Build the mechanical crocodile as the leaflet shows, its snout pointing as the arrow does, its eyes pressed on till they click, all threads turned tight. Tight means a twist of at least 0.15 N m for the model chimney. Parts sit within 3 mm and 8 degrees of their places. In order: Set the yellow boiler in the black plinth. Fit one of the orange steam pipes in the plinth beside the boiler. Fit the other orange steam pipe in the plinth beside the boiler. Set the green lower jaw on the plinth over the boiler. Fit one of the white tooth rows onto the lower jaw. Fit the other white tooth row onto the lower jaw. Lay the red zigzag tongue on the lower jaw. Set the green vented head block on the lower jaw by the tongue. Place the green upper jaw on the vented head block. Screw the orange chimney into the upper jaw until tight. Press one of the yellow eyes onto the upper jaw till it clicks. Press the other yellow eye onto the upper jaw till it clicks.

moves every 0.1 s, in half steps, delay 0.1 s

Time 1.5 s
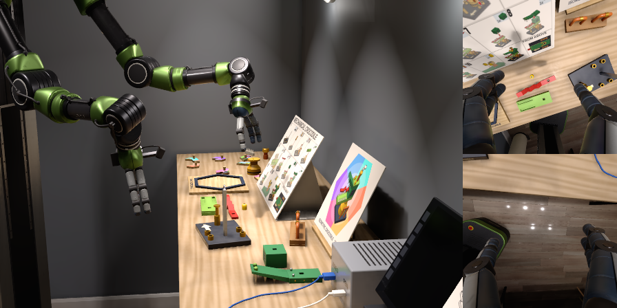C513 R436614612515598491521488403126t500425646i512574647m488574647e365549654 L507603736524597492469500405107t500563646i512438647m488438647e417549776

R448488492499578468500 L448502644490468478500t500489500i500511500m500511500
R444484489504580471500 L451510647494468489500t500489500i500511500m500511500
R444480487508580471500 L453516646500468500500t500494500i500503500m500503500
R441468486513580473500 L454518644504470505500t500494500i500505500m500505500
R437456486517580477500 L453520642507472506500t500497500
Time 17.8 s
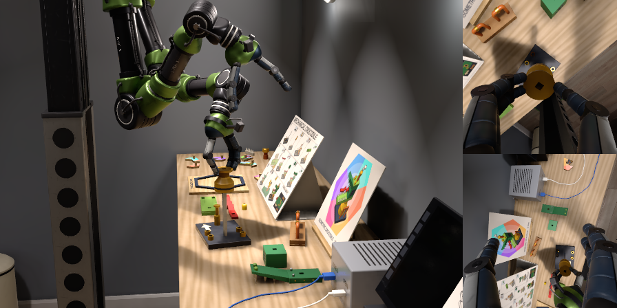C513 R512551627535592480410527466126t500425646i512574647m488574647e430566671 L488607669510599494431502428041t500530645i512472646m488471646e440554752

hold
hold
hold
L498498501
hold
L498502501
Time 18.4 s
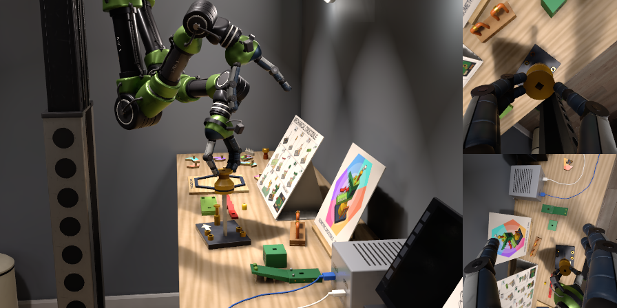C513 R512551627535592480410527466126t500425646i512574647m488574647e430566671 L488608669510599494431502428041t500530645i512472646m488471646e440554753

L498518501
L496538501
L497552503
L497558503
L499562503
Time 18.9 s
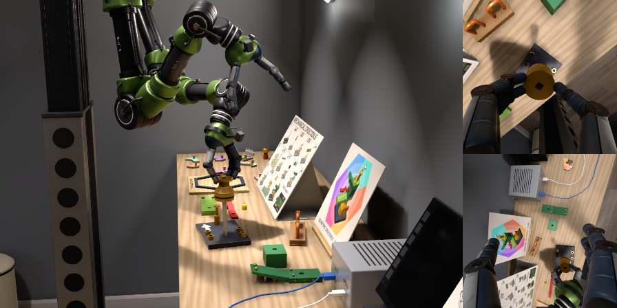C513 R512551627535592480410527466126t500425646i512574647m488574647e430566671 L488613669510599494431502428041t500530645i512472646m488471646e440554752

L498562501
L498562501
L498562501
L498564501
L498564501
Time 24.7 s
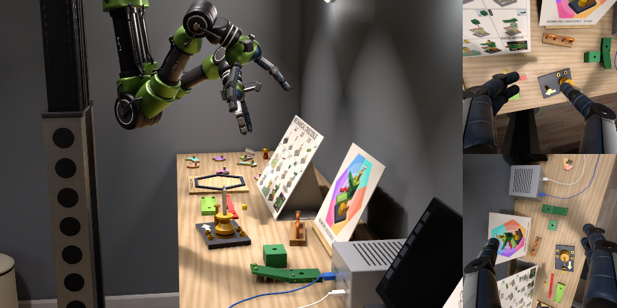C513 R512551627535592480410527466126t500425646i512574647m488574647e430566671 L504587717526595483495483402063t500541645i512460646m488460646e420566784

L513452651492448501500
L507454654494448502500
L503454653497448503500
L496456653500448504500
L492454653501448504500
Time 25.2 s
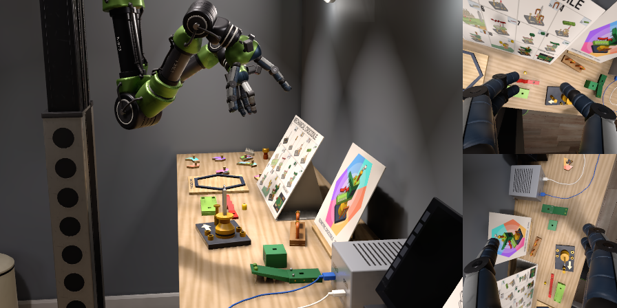C513 R512551627535592480410527466126t500425646i512574647m488574647e430566671 L508577748530594487531477408063t500541645i512460646m488460646e410566789

L486456653504450505500
L483456652506450504500
L479458652508450503500
L475460653509450501500
L470460653509450501500
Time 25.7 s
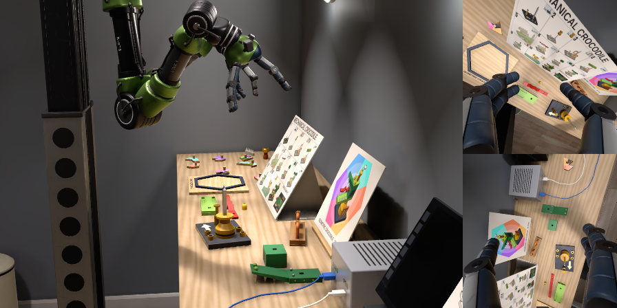C513 R512551627535592480410527466126t500425646i512574647m488574647e430566671 L507568780531595499562479425063t500541645i512460646m488460646e406566789

L466460652508452499500
L463462651508452499500
L461462652507454497500
L461464650507454495500
L459464650506456493500
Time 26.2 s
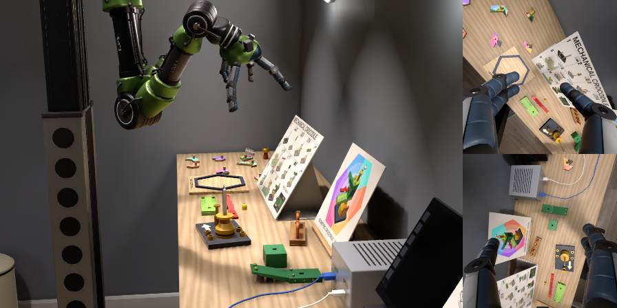C513 R512551627535592480410527466126t500425646i512574647m488574647e430566671 L501561808530595512582481447063t500541645i512460646m488460646e408566788

L456466649505456492500
L459468640505460490500
L462472626502466489500
L468478606503474490500
L474482589502482493500
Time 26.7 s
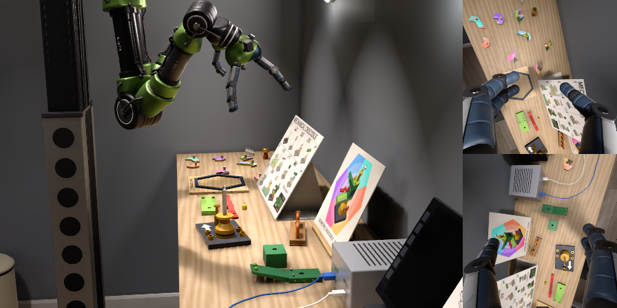C513 R512551627535592480410527466126t500425646i512574647m488574647e430566671 L494553841530592523594475475063t500541645i512460646m488460646e413566791

L482488571
L486490554
L492494535
hold
hold
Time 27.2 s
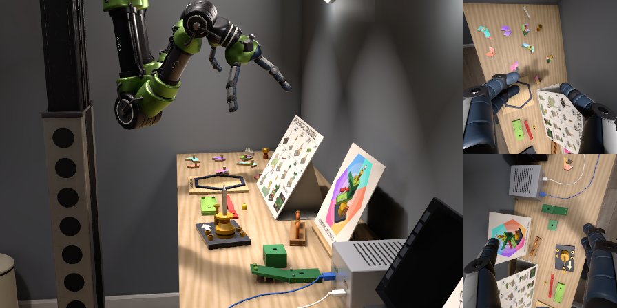C513 R512551627535592480410527466126t500425646i512574647m488574647e430566671 L491551855531591526595473482063t500541645i512460646m488460646e417566797

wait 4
L497500499
hold
hold
L497498499
hold
hold
B502503500
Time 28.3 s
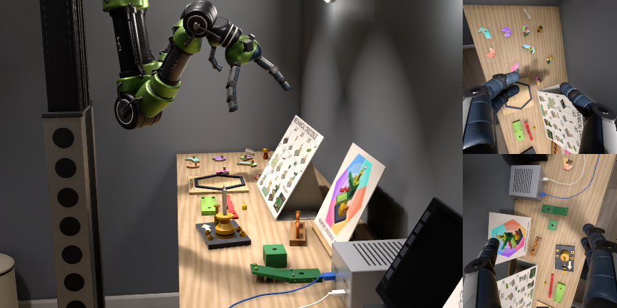C513 R512551627535592480410527466126t500425646i512574647m488574647e430566671 L490551856531591526595473482063t500541645i512460646m488460646e418566797

B507512500
B513525501
B519537501
B524546501
B527550501
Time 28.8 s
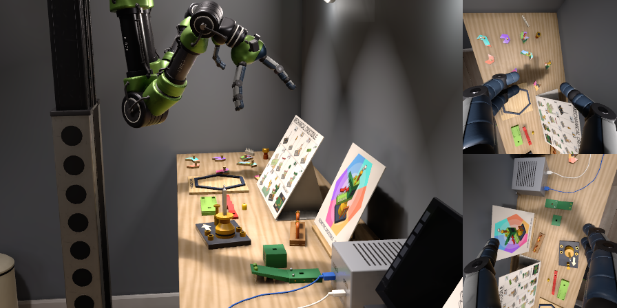C513 R517551639535592480410527466126t500425646i512574647m488574647e434566682 L495550867531591527595473482063t500541645i512460646m488460646e422566808

B527551501
B525547501
B521539501
B516528501
B509516501
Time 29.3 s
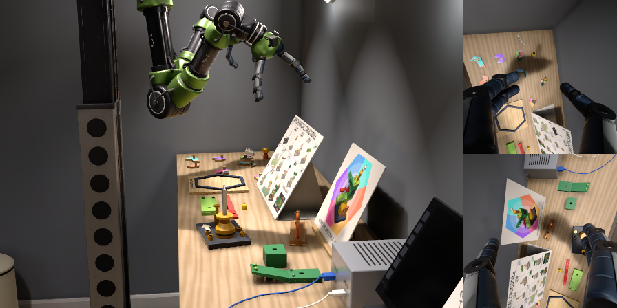C513 R529551667535591479410526465126t500425646i512574647m488574647e446566709 L506552895531592526595473483063t500541645i512460646m488460646e433566835

hold
hold
hold
hold
hold
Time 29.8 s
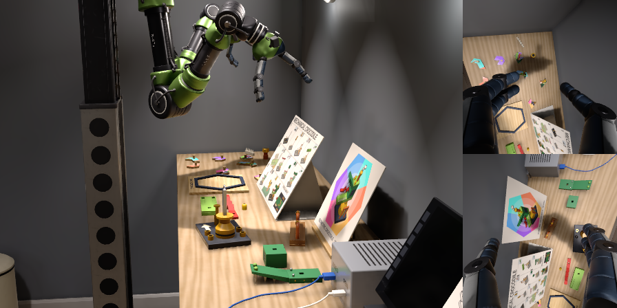C513 R529551668535592480410527465126t500425646i512574647m488574647e448566713 L506550897531591527595473483063t500541645i512460646m488460646e434566839

R503498507
hold
hold
hold
hold
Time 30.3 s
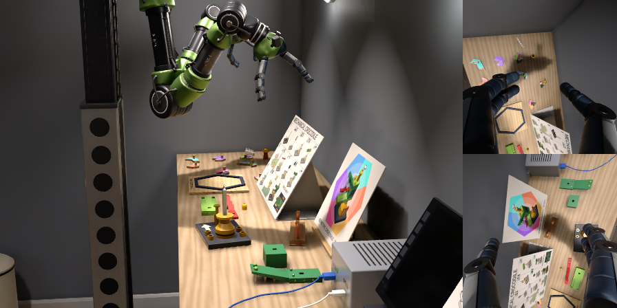C513 R530551670535591480410527465126t500425646i512574647m488574647e448566713 L507551898531591526595473483063t500541645i512460646m488460646e435566839

hold
hold
hold
R478520515t500507500i500493500m500493500
R455546528t500512500i500488500m500488500
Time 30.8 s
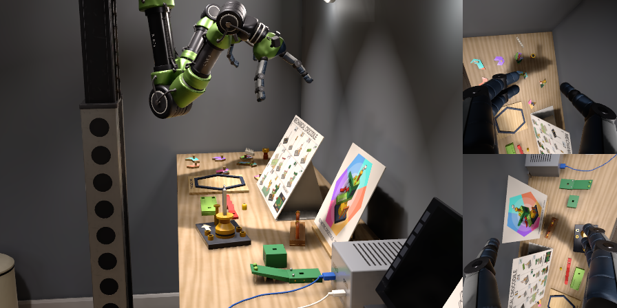C513 R530551669535591480410527465126t500425646i512574647m488574647e448566713 L507551898531591526595473483063t500541645i512460646m488460646e435566839

R440584540t500511500i500489500m500489500
R441614542501502504500t500511499i500490499m500490499
R458638535508508514500t500511500i500489500m500489500
R481650524512516525500t500511500i500489500m500489500
R512654510516524537500t500512500i500488500m500488500
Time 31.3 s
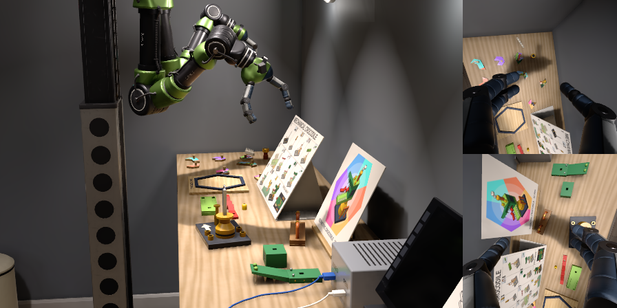C513 R521569676532593481409525467099t500442646i512557647m488557647e430566728 L507551898531591526595473483063t500541645i512460646m488460646e435566839

R536656495519528544500t500511500i500489500m500489500
R557650482519530549500t500511500i500489500m500489500
R572644475517532551500t500512500i500488500m500488500
R582634469515532550500t500512500i500488500m500488500
R586628467512530549500t500512500i500488500m500488500
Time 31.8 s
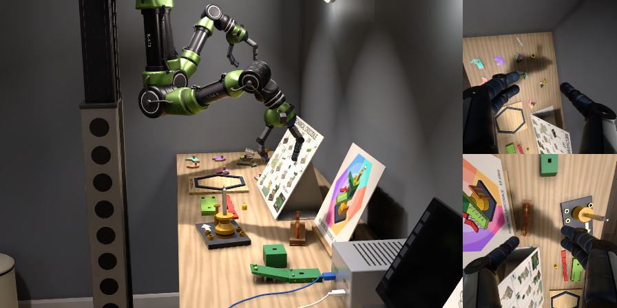C513 R530604675496600492401495489061t500460646i512539647m488539647e438566721 L507551898531591526595473483063t500541645i512460646m488460646e435566839

R582616467509528546500t500512500i500488500m500488500
R573604468506524543500t500512500i500488500m500488500
R558588473505520535500t500506498i500495499m500495499
R541574478502516527500t500503500i500497500m500497500
R522562485500512517500t500505499i500496499m500496499
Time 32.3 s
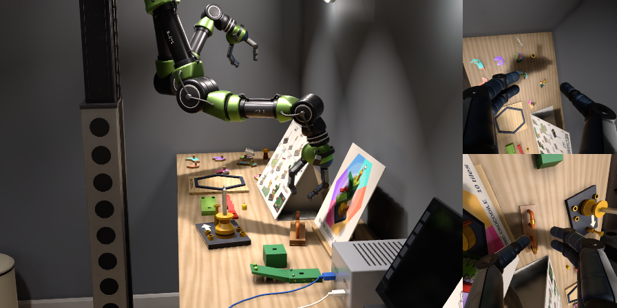C513 R545627668464593503407464506031t500476645i512524646m488524646e468560706 L507551898531591526595473483063t500541645i512460646m488460646e435566839

R508550493500506511500t500513496i500490497m500490497
R500532496t500502500i500498500m500498500
Rt500506498i500494499m500494499
Rt500494503i500503502m500503502
hold
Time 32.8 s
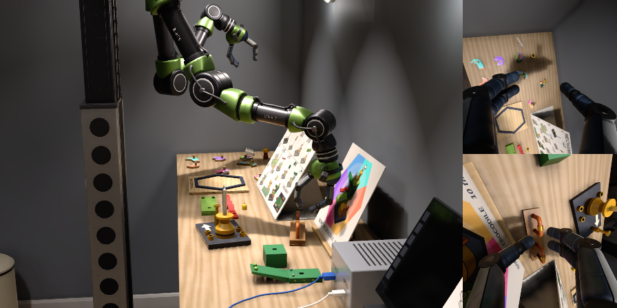C513 R546635667458590504410457509018t500483644i512518645m488518645e478555702 L507551898531591526595473483063t500541645i512460646m488460646e434566839

R498498501t500495502
hold
hold
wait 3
R488514502
R478530504
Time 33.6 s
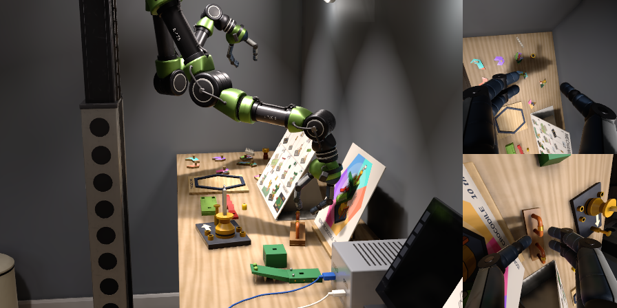C513 R546635667458591504410458509026t500478646i512521647m488521647e478555702 L507551898531591526595473483063t500541645i512460646m488460646e435566839

R470546505499502498500
R469550503
R474546504
R481534501
R487520501
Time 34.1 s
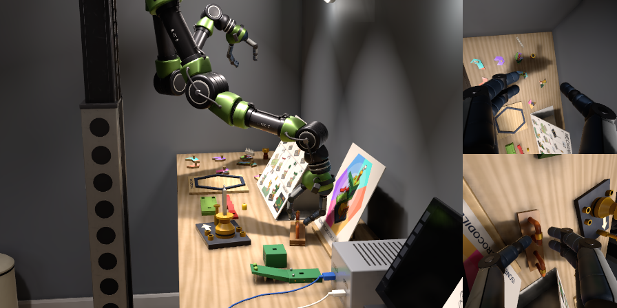C513 R541644668458591504410458510026t500478646i512521647m488521647e476557703 L507551898531591526595473483063t500541645i512460646m488460646e435566839

R494510500
hold
hold
hold
Rt500505500i500495500m500495500
Rt500506500
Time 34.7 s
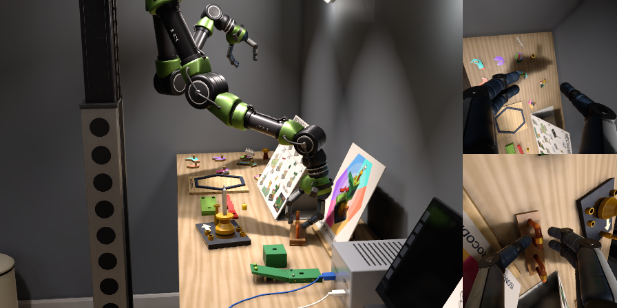C513 R541646668459591504410458510025t500478646i512521647m488521647e475557703 L507551898531591526595473483063t500541645i512460646m488460646e435566839

Ri500494500m500494500
Rt500506500i500494500m500494500
Rt500506500i500494500m500494500
Rt500506500i500494500m500494500
Rt500501500i500494500m500497500
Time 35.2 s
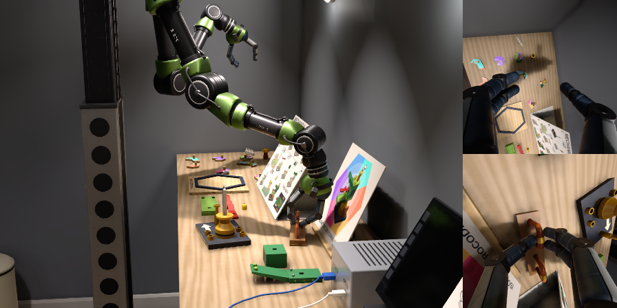C513 R541646668459591504410458510009t500487646i512513647m488513647e475557703 L507551898531591526595473483063t500541645i512460646m488460646e435566839

Rt500505498i500496498m500496498
Rt500510495i500493496m500492496
Rt500515493i500491495m500490495
R498498501i500490496
R498490501m500490496
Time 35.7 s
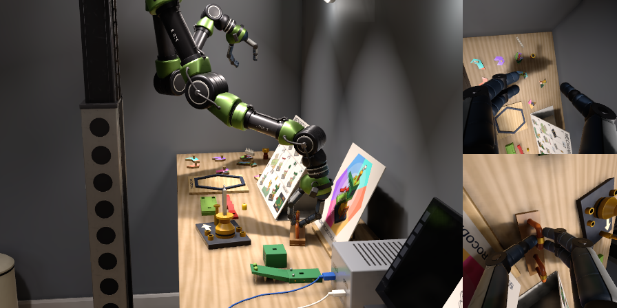C513 R541646668459591504410458510007t500488645i512512647m488512647e475557703 L507551898531591526595473483063t500541645i512460646m488460646e435566839

R498480501
R498466501i500489496m500489496
R498452501
R497446499
R497448499
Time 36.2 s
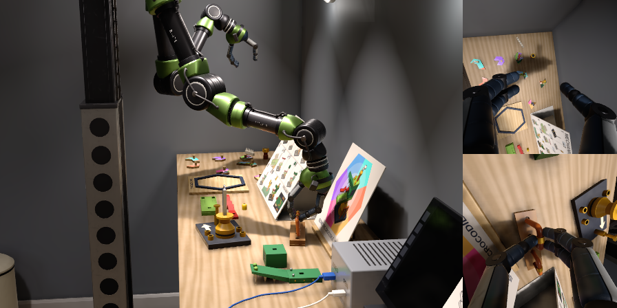C513 R541642668459591504410459510006t500488645i512512647m488512647e473558704 L507551898531591526595473483063t500541645i512460646m488460646e435566839

R496464500
R498480501
hold
hold
hold
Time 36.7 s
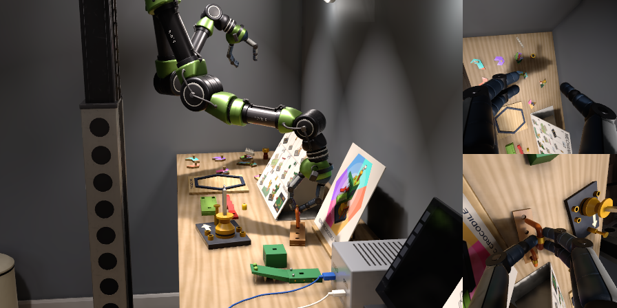C513 R540635668459591504410458510006t500488645i512512647m488512647e472559704 L507551898531591526595473483063t500541645i512460646m488460646e435566839

hold
R482490503497492486500
R462484506493484471500
R432482513487476454500
R408484518484470446500
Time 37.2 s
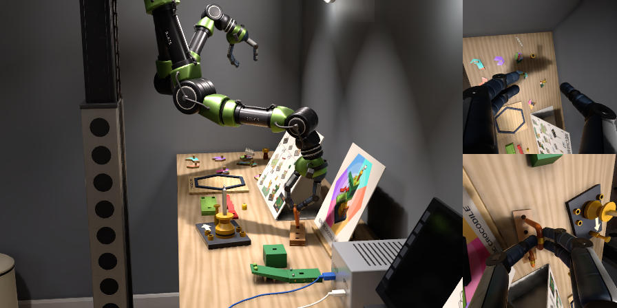C513 R538634668467594500406467506006t500488645i512512647m488512647e466561707 L507551898531591527595473483063t500541645i512460646m488460646e435566839

R384488521488466462500
R373496521492464490500
R380506518497468525500
R396514514498474550500
R417518508499480558500
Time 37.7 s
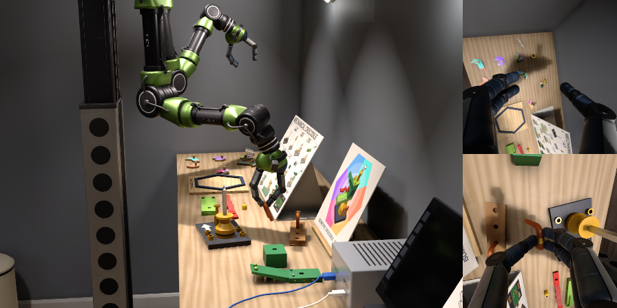C513 R517633672483598489403482487006t500488645i512512647m488512647e437566722 L506551898531591526595473483063t500541645i512460646m488460646e435566839

R430520503499484554500
R444520500500490540500
R454520498501494525500t500512495i500489495
R470514499501498515500
R483508500500500506500
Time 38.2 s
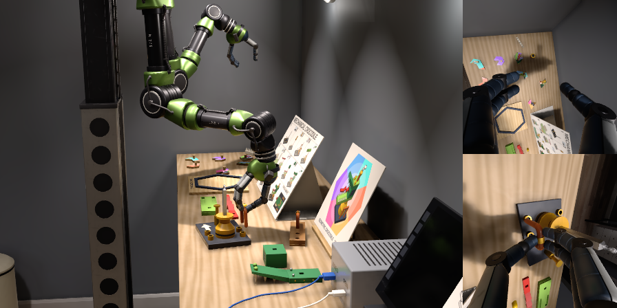C513 R503637673454587485416451477006t500488645i512512647m488512647e440566720 L507551898531591526595473483063t500541645i512460646m488460646e435566839

hold
hold
hold
hold
hold
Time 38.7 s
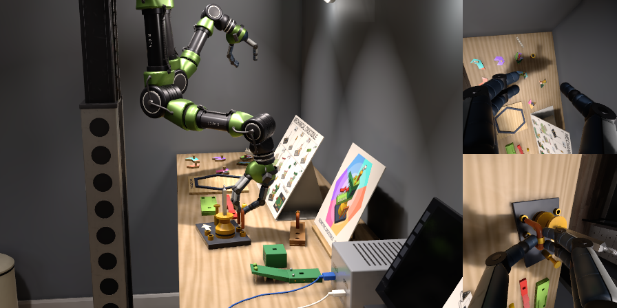C513 R501638673451586486417449477006t500488645i512511647m488512647e440566720 L507551898531591526595473483063t500541645i512460646m488460646e435566839

R499502498
R499508498499500498500
R501512497
R499514498
R499514498
R498512501
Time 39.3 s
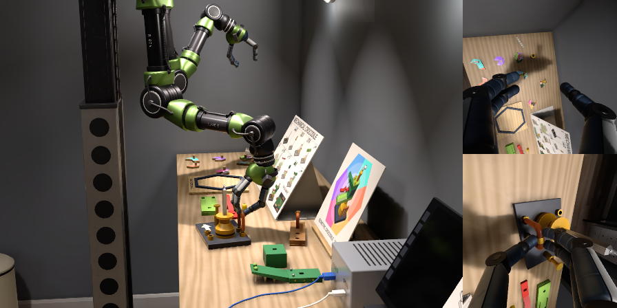C513 R501640673452586485417449477006t500488645i512511647m488512647e440566720 L507551898531591526595473483063t500541645i512460646m488460646e435566839

R498512501
R498514501
R497498499
hold
R499490498
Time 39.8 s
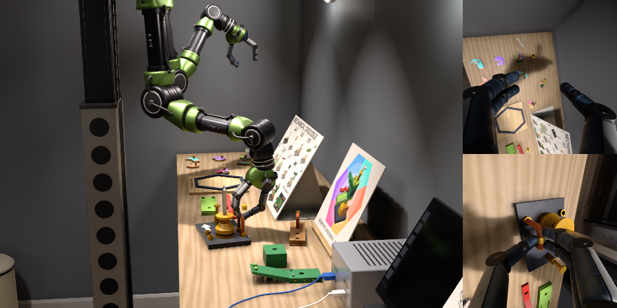C513 R501642673452586485417449477006t500489645i512512647m488512647e440566720 L507551898531591526595473483063t500541645i512460646m488460646e435566839

hold
hold
hold
hold
R498502501
R498506501
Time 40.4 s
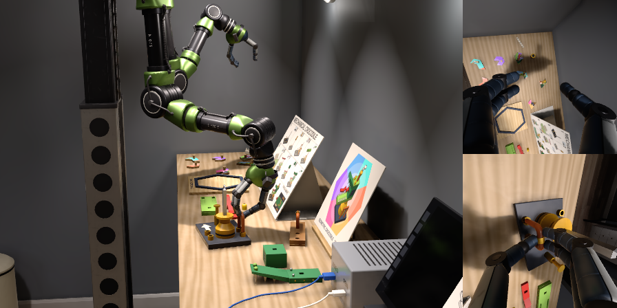C513 R501641673452586485417450477006t500488645i512512647m488512647e440566720 L507551898531591526595473483063t500541645i512460646m488460646e435566839

R498508501
R500508500
R500508500
R500508500
R497508499
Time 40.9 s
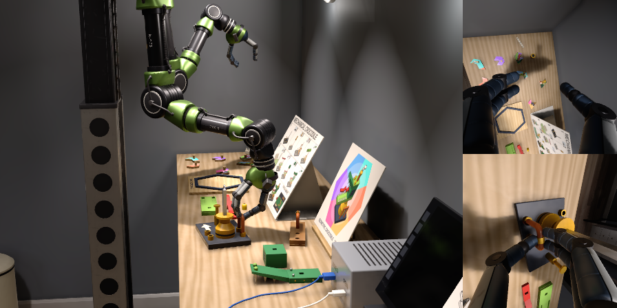C513 R501642673452586485417450477006t500488645i512512647m488512647e441566720 L507551898531591526595473483063t500541645i512460646m488460646e435566839

R497508499
hold
hold
hold
Rt500508497i500492497m500491497
Rt500502499i500498499m500497499
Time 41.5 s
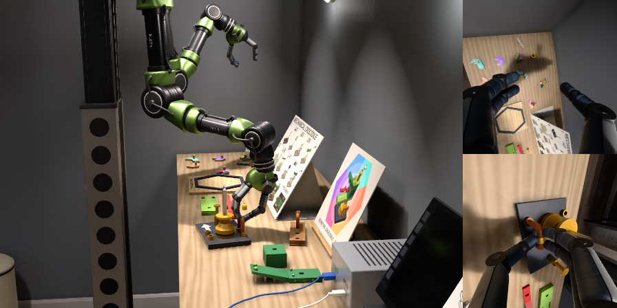C513 R501644673452586485417450477006t500489645i512512647m488512647e441566719 L507551898531591526595473483063t500541645i512460646m488460646e435566839

Rt500499500i500501500m500501500
Rt500498500i500502500m500502500
Rt500497500i500503500m500503500
Rt500496500i500504500m500504500
hold
Rt500497500
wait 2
Rt500499500
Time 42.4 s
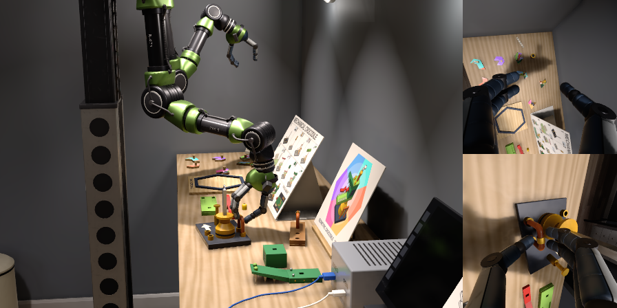C513 R501644673452586485417450477019t500482645i512517647m488517647e441566719 L507551898531591526595473483063t500541645i512460646m488460646e435566839

R500500500
hold
R503500501
R505496502
R512480504
R522458507
R534436511
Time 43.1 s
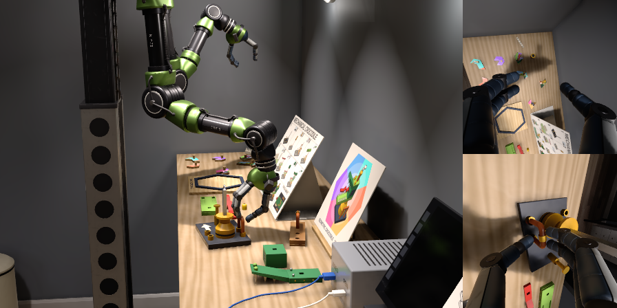C513 R503642674452586485417450477019t500481645i512517647m488517647e441566719 L507551898531591526595473483063t500541645i512460646m488460646e435566839

R539424513
R537428514
R530444510
R515466507
R505484502
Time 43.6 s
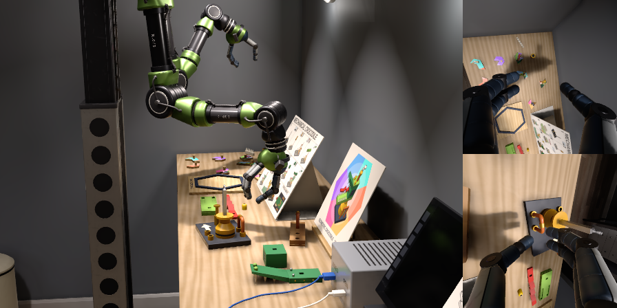C513 R510630676452586485417450477019t500481645i512517647m488517647e444566718 L507551898531591526595473483063t500541645i512460646m488460646e435566839

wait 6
R499500498
hold
hold
hold
R498488501507490491500t500496500i500504499m500504499
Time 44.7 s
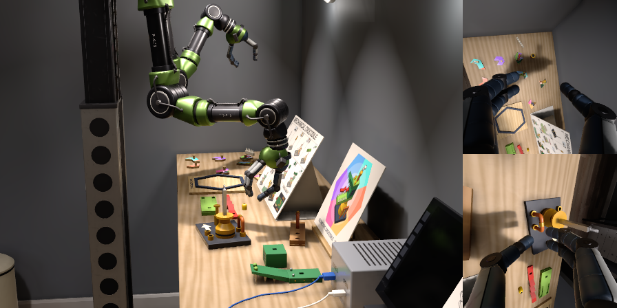C513 R511628676452586485417450477019t500481645i512517647m488517647e445566718 L507551898531591526595473483063t500541645i512460646m488460646e435566839

R501480504514476480500
R502484506519458467500t500497500i500503500
R503496507520444458500
R505508509519434454500
R508518510516430451500
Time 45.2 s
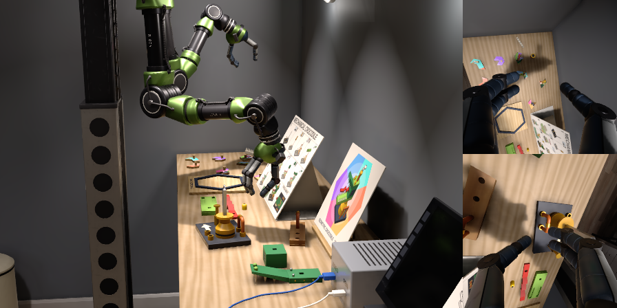C513 R512626677469594485417465456026t500478645i512521646m488521646e440566720 L507551898531591526595473483063t500541645i512460646m488460646e435566839

R511524511510426453500
R513530512505424457500
R515532511498422462500
R516532513494420468500
R518530514491416476500
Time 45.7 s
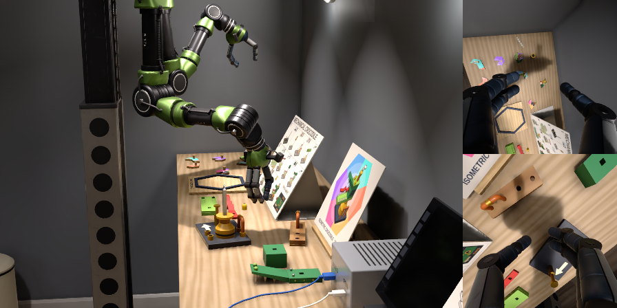C513 R515632679511598485450493414026t500478645i512521647m488521646e433566725 L507551898531591526595473483063t500541645i512460646m488460646e435566839

R521528516485414484500
R523524515482414492500
R523520517480416499500
R525512516481416505500
R525506516480416510500
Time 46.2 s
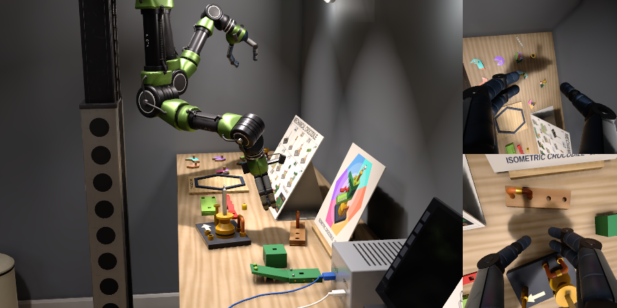C513 R520637682527595486501486401026t500478645i512521647m488521646e437566722 L507551898531591526595473483063t500541645i512460646m488460646e435566839

R525500516481416512500
R525494516482416513500
R527488515481414512500
R529482515481414507500
R529480515481414501500
